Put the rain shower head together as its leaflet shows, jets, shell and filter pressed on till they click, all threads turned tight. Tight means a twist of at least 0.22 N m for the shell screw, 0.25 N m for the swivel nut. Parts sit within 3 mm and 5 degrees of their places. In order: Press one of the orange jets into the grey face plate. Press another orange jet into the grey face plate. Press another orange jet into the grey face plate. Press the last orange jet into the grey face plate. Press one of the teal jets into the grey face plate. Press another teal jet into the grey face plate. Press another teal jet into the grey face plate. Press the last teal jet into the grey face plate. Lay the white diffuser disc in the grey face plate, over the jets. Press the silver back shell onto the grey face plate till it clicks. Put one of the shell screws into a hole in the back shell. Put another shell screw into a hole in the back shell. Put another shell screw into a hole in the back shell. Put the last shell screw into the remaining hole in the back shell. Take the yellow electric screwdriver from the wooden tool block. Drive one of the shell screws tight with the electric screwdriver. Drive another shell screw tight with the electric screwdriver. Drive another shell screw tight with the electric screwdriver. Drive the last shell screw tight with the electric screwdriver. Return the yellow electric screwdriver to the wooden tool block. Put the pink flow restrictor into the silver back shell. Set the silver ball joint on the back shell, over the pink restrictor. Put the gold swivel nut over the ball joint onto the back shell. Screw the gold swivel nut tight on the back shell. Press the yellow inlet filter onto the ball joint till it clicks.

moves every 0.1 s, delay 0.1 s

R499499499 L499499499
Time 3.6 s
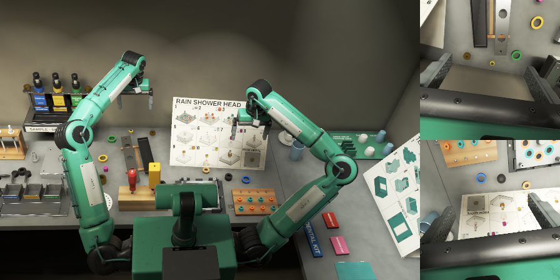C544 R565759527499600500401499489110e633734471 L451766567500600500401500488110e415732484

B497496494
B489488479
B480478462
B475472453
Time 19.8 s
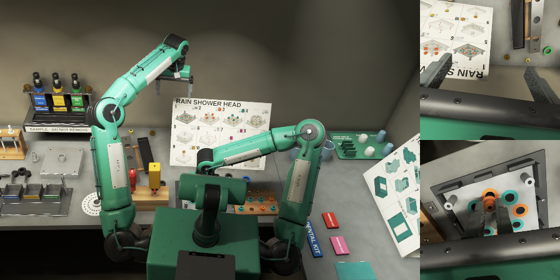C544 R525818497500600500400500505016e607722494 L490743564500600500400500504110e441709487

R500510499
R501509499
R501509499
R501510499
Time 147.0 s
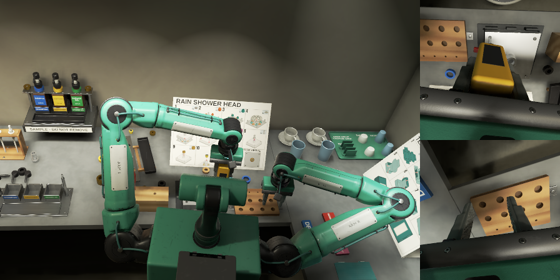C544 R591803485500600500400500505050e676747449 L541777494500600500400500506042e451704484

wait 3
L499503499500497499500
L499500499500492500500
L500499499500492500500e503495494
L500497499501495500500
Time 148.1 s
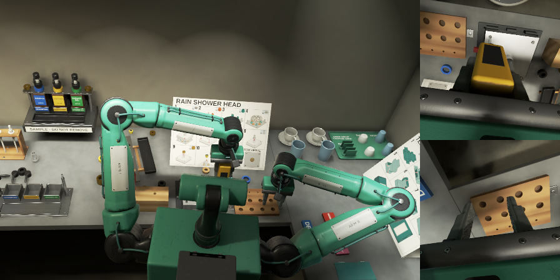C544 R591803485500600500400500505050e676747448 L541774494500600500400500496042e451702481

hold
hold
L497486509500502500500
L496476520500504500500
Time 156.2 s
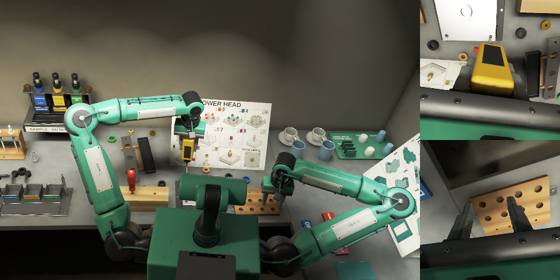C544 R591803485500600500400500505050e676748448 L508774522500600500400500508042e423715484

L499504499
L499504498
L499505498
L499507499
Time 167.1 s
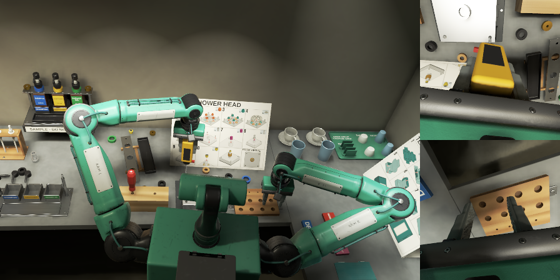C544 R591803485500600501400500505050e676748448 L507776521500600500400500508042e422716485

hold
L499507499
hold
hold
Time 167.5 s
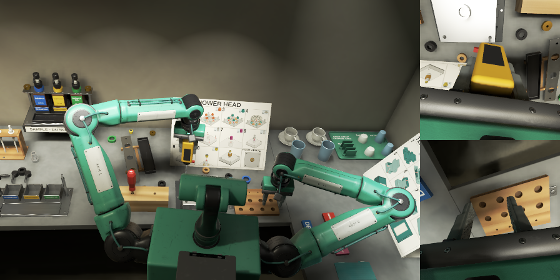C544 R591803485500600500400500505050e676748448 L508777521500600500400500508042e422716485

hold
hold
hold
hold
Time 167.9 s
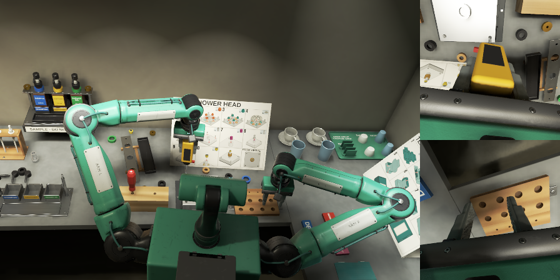C544 R591803485500600500400500505050e676748448 L508777521500600501400500506042e422716485

hold
L499507499
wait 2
L499504499500497500500
L499501499500492500500
L499500500500492500500
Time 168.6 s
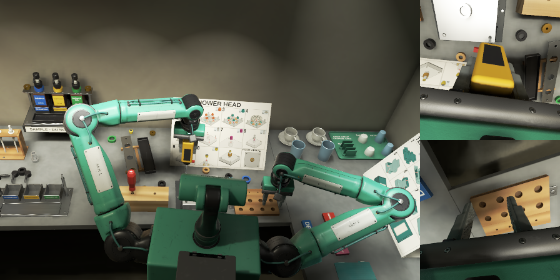C544 R591803485500600500400500505050e676748448 L508777521500600500400500501042e422716484

L499498499500495500500
L499494499
L499491499
L499492499
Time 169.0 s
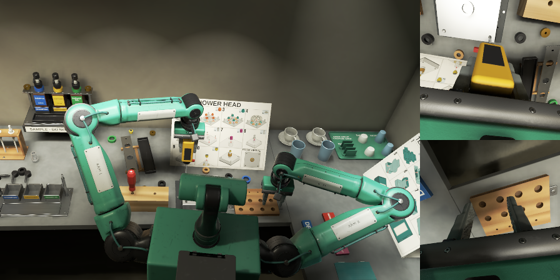C544 R591803485500600500400500505050e676748448 L508775522500600500400500496042e423715484

hold
hold
hold
L495488494500512500500e496500498
L490479488500526500500e489503495
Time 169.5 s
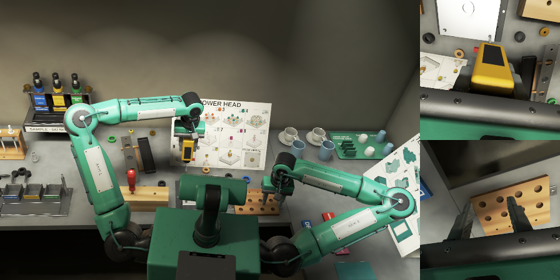C544 R591803485500600500400500505050e676747448 L507774521500600500400500498042e422715483

L482478481500534500500e479508493
L476484476500537500500e473513492
L472489473499539500500e469516491
L472493472499539500500e470518491
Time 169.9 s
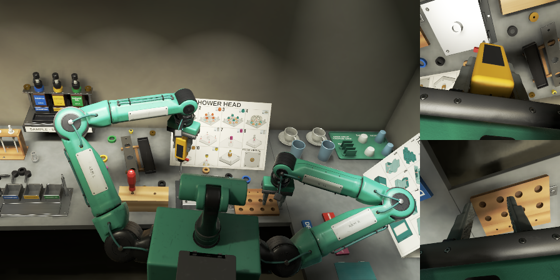C544 R591803485500600500400500505050e676748448 L499766514500600501412500547042e411719480

L472496472499539500500e470520490
L472498472500539500500e471522490
L472501472500539500500e472523490
L474503473499537500500e474522490
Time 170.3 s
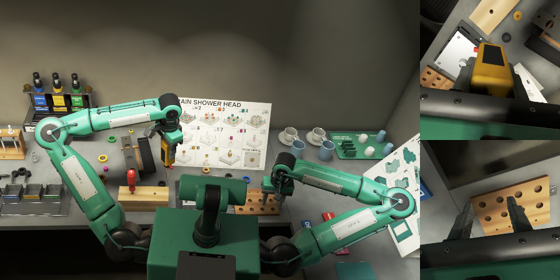C544 R591803485500600500400500505050e676748448 L487765503500600501452499588042e398728475

L480508479499531500500e480520493
L487511486500524500500e487516497
L494508493500514500500
hold
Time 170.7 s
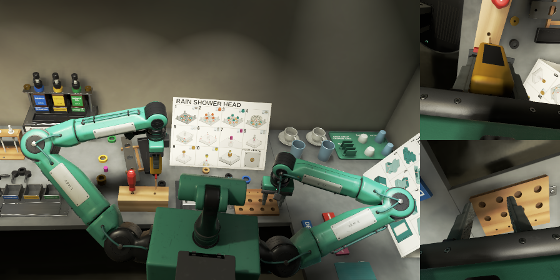C544 R591803485500600500400500505050e676747448 L479769495500600500492500600042e391735473

hold
hold
hold
L501505499
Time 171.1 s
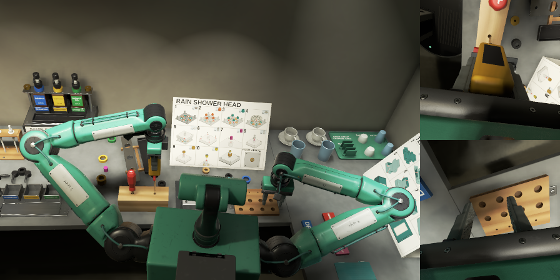C544 R591803485500600500400500505050e676747448 L479770495500600500494500600042e391735473

L501512498501500501500
L500517498
L500519499
L500524499
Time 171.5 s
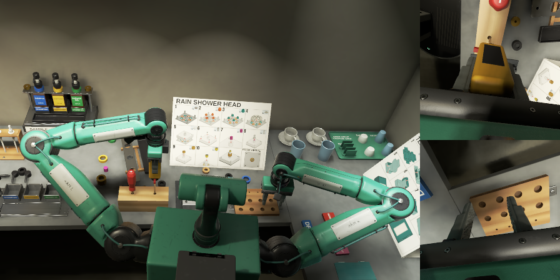C544 R591803485500600500400500505050e676747448 L479776495499600501494499600042e391738475

L499528499e496510503
L499525499e497508502
L500519499e498507502
L500509499
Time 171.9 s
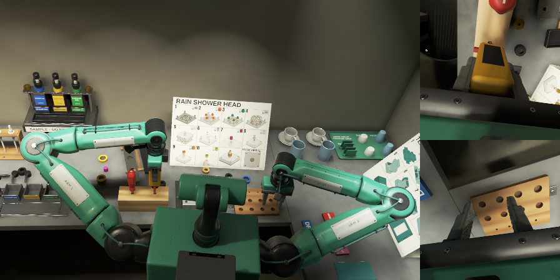C544 R591803485500600500400500505050e676748448 L479787495499600501494499600042e389741476

L500502499
hold
hold
L500498499
hold
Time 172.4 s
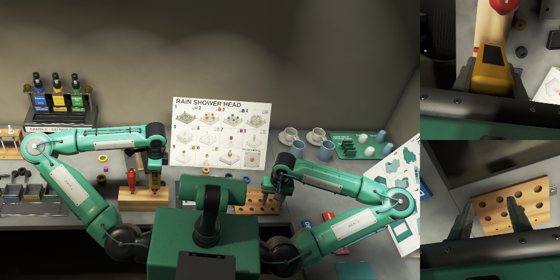C544 R591803485500600500400500505050e676748448 L479788495499600501494499600042e389742476

hold
hold
L500499499500500500516
hold
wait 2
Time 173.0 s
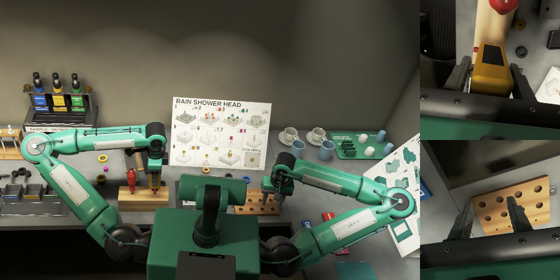C544 R591803485500600500400500505050e676748448 L479788495499600501494499600058e389742476

hold
hold
L499494499
L500478499
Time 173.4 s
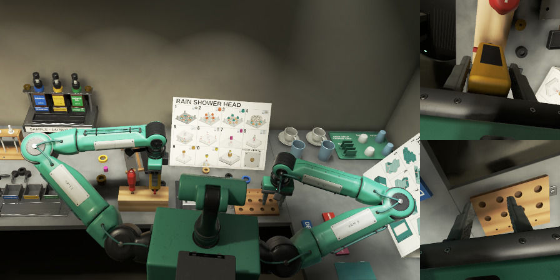C544 R591803485500600500400500505050e676748448 L479788495499600501494499600058e389741476

L500462499500498500500
L499453499500494500500e506482493
L493455503500486500500e503483489
L482467511500474500500e497491486
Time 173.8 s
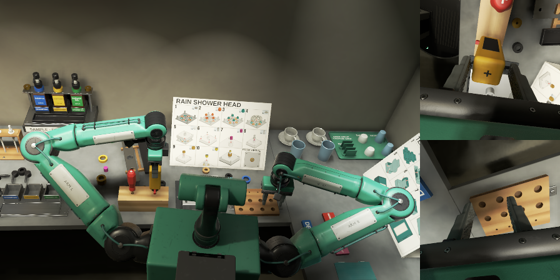C544 R591803485500600500400500505050e676748448 L479772495499600501487499599058e391735473

L472479518500464500472e491499484
L465488521500459500500e489503483
L464492521500458500500
L464495522500459500500
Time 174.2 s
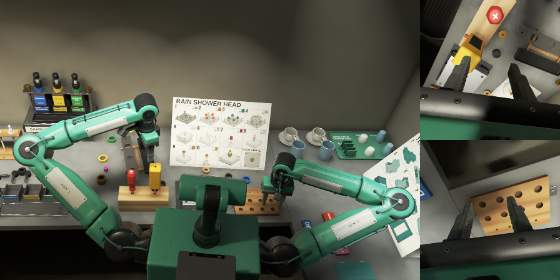C544 R591803485500600500400500505050e676748448 L467764504500600500438500579058e386736466

L464497522501460501500
L464498523501462501500e492505490
L463500523500470501500e493505491
L460503525500483500500
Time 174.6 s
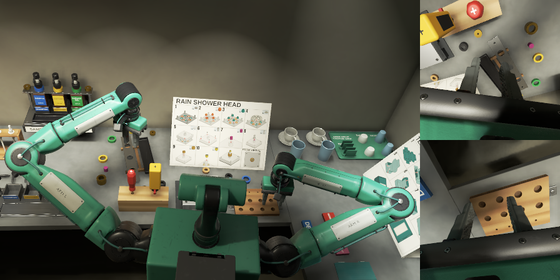C544 R591803485500600500400500505050e676748448 L452763515500600500405500532030e382739461

L458509527501493500500
L459517526501497501500
L462525523500498501500
L468533519500498500500e492517497
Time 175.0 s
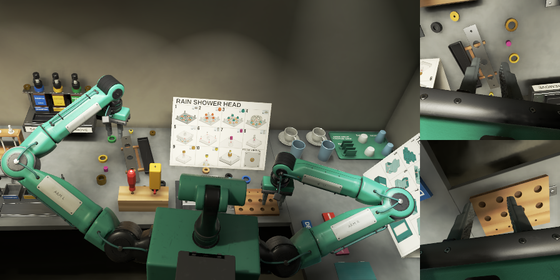C544 R591803485500600500400500505050e676748448 L435768527500600500402500520030e378747461

L474540516501498500500e492517496
L481545512501498501500
L487548508501498501500
L492550505501497500500
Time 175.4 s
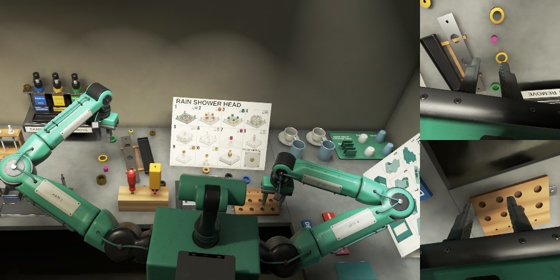C544 R591803485500600500400500505050e676748448 L425786534500600500401500517030e374755459

L496552502500497500500e494517497
L498552500500497500500e495514497
L500549499e496514499
L500542499501498500500e497511499
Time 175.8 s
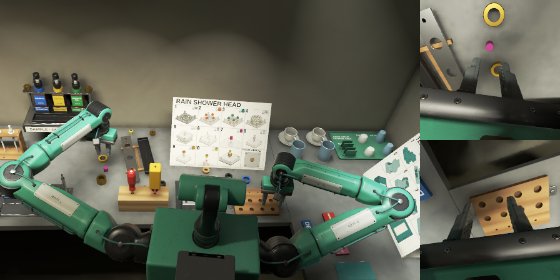C544 R591803485500600500400500505050e676748448 L423809535500600500401500513030e372762458

L501531499e499508501
L501515499500499500500
hold
hold
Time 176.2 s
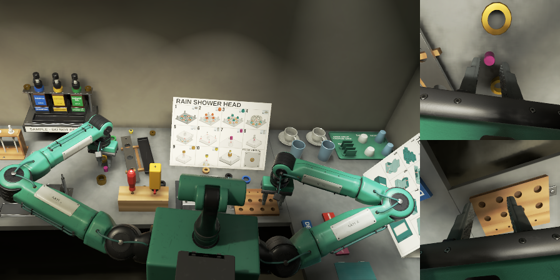C544 R591803485500600500400500505050e676748448 L423820535500600500401500511030e371764458

hold
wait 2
L501498499
hold
hold
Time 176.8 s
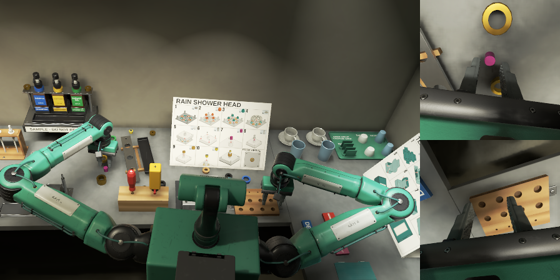C544 R591803485500600500400500505050e676748448 L423820535500600500401500511030e371764458

hold
L501509499
L501517499
L500514499
L500505499
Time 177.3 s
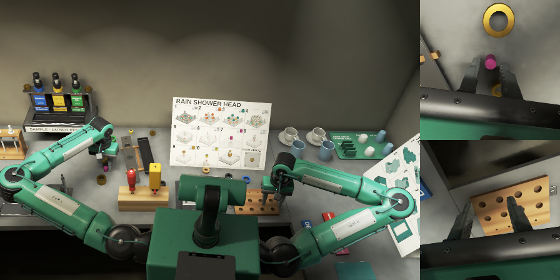C544 R591803485500600500400500505050e676748448 L423824535500600500401500511030e371765458

hold
hold
L500499499500500500470
hold
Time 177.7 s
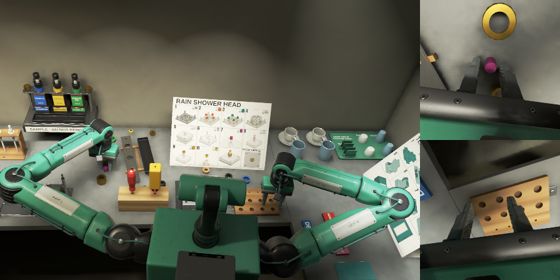C544 R591803485500600500400500505050e676748448 L423825535500600500401500511030e371765458

hold
hold
L501489499
L503472499
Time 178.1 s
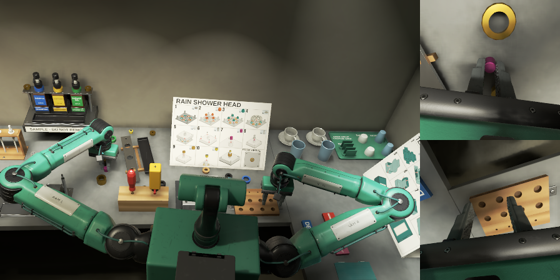C544 R591803485500600500400500505050e676748448 L423825535500600500401500511016e371765458

L509457498
L518452495e506481506
L529454493e509477510
L539462490e512477515
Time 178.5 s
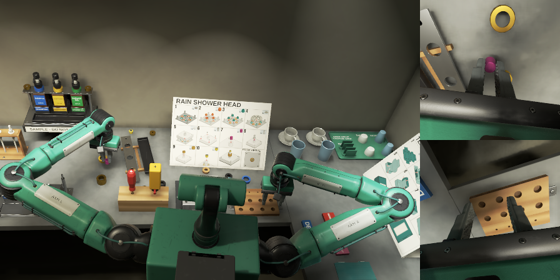C544 R591803485500600500400500505050e676748448 L428807534500600500401500511016e374758460

L546471489500500500500e514478518
L550480488e516478520
L553487487e518479522
L554493486e521479524
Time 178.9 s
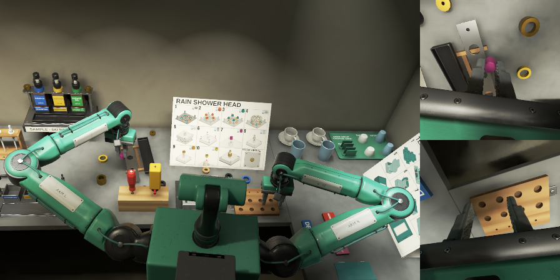C544 R591803485500600500400500505050e676748448 L448796528500600500401499511016e381749468

L554496486e523480525
L554498487e526480526
L555499487e529480527
L554500487e532480527
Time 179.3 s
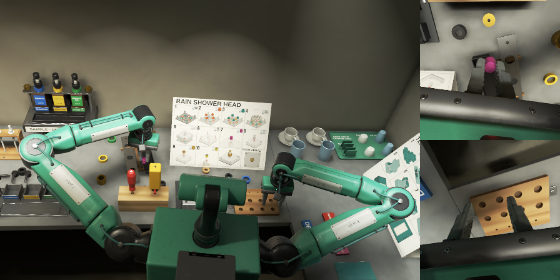C544 R591803485500600500400500505050e676748448 L471795522499600500401499511016e392740478

L555500486e536481528
L554500486e538482527
L554501486e541483526
L554502487e544484525
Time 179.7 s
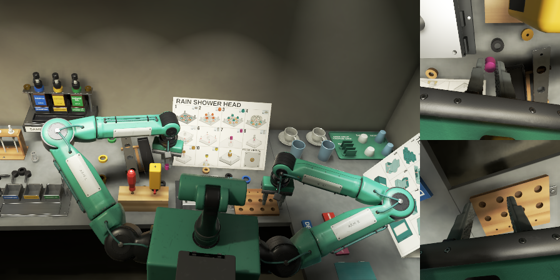C544 R591803485500600500400500505050e676748448 L494795516499600500401499511016e409731489

L554504487e546487524
L553506488e547490523
L545511489e543494520
L533515491
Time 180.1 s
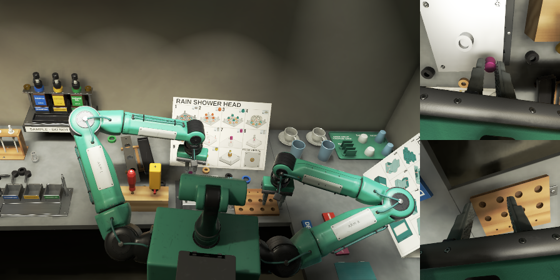C544 R591803485500600500400500505050e676748448 L517798510499600500401499511016e429726497

L519514494
hold
L500501499
hold
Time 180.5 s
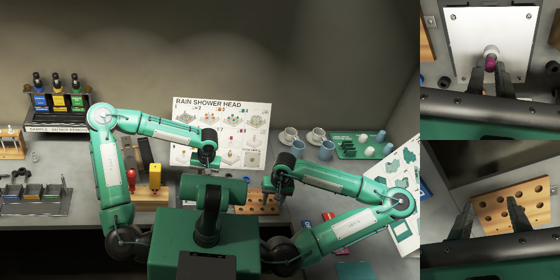C544 R591803485500600500400500505050e676747448 L525802508500600500401500511016e434726500

hold
hold
hold
L498499499
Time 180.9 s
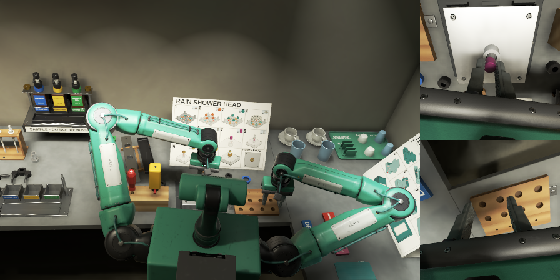C544 R591803485500600500400500505050e676748448 L525802508500600500401500511016e434726500

hold
hold
hold
L498504499
L497508498
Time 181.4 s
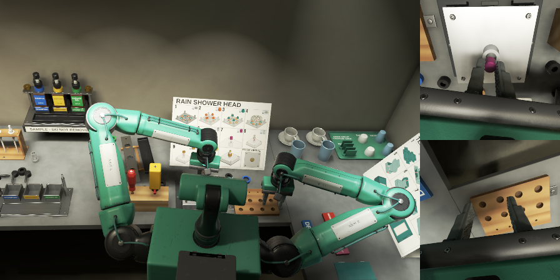C544 R591803485500600500400500505050e676748448 L524803508500600500401500511016e434727500

L498508499
L499506500
L499506500
L499507500
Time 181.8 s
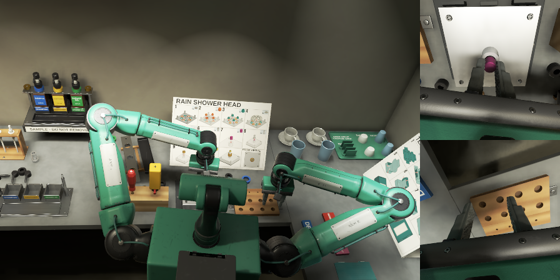C544 R591803485500600501400500505050e676748448 L524805507500600500401500511016e434728501

L499509500
L499507499
hold
hold
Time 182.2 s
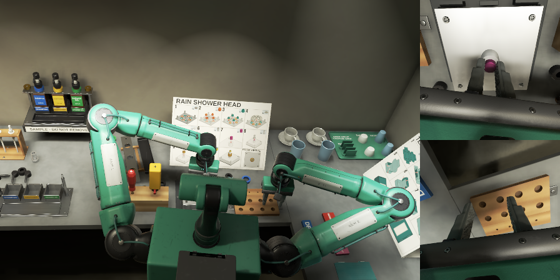C544 R591803485500600500400500505050e676748448 L524808508500600500401500511016e434729502

hold
L499499499
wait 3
L499499499500500500510
hold
hold
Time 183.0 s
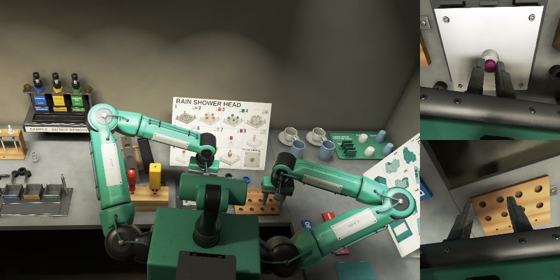C544 R591803485500600500400500505050e676748448 L524808508500600500401500511026e435729502

hold
L499498499
L496486500
L490471500501499500500
L475470502
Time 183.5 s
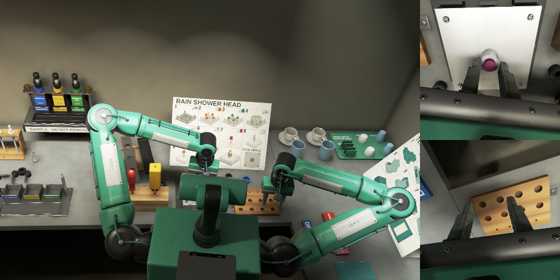C544 R591803485500600500400500505050e676748448 L523804508500600500401500511026e432727500

L458478505500499500508e460500479
L446489507500499500500e452508477
L443496508e451514476
L443499508e452518475
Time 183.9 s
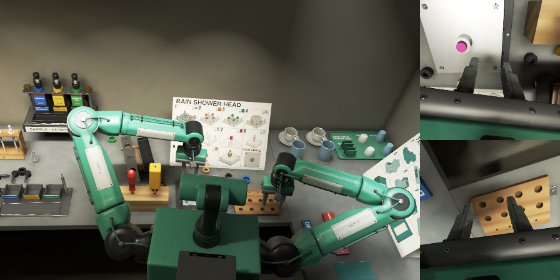C544 R591803485500600500400499505050e676748448 L505797511500600501400500509034e412730491

L444499507501499500500e455519473
L444499508e458520471
L444500507e463521471
L444500508500499501500e464523470
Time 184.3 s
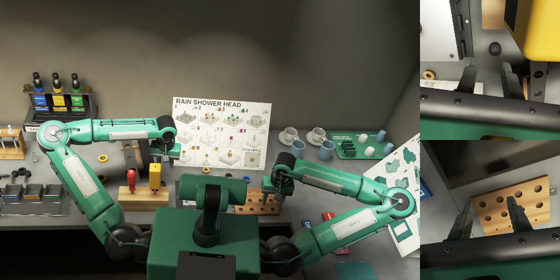C544 R591803485500600500400500505050e676748448 L481797516501600502400501509034e393739478

L444499508e468523470
L444499508501499501500e472523470
L444499508501499501500e475523471
L443499508e478523472
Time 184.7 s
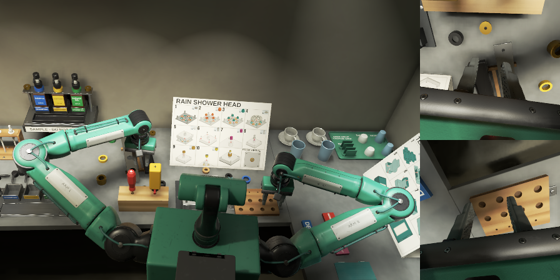C544 R591803485500600500400500505050e676748448 L457797520500600502400500507034e379749465

L444499508501499500500e481523473
L444499509502497500500e484521474
L444499509502495501500
L444499509503493501500
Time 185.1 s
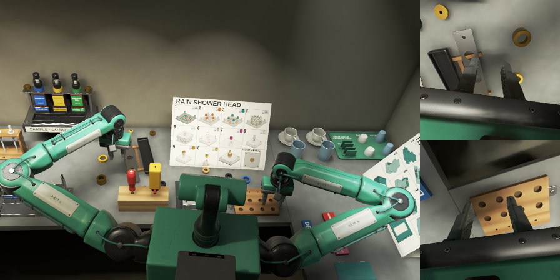C544 R591803485500600500400500505050e676748448 L433797525501600504400501504034e371759454

L444499509504493501500
L444498509504493501500
L444498509504492501500
L445499509504492502500e496508486
